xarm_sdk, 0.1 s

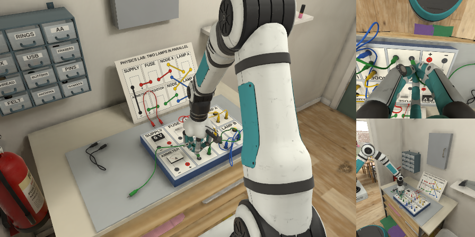R 510 -165 111, 0 0 -100, 75 66 0, 3, tips 0 -8 147, 12 -4 148, 5 7 147, -6 9 147, -9 -3 147. Base. Camera -35 255 811, 66 -41 -63, -52 -85 1
arm.set_servo_cartesian([510.1, -164.5, 111.2, -179.8, -0.2, 131.4])
arm.set_gripper_position(16)
arm.move_thumb(0.0, -8.5, 147.0)
arm.move_index(12.2, -3.8, 148.4)
arm.move_middle(5.4, 7.3, 147.1)
arm.move_ring(-5.9, 9.1, 147.5)
arm.move_little(-9.4, -3.3, 147.4)
base.move(0.0, 0.0, 0.0)

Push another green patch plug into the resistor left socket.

arm.set_servo_cartesian([511.5, -163.9, 107.8, -179.8, -0.2, 131.4])
arm.set_gripper_position(2)
arm.move_thumb(0.0, -6.9, 146.0)
arm.move_index(5.9, -2.0, 144.9)
arm.move_middle(3.9, 4.7, 145.7)
arm.move_ring(-3.2, 4.4, 144.9)
arm.move_little(-5.4, -1.8, 145.2)
base.move(-0.1, 0.0, 0.0)
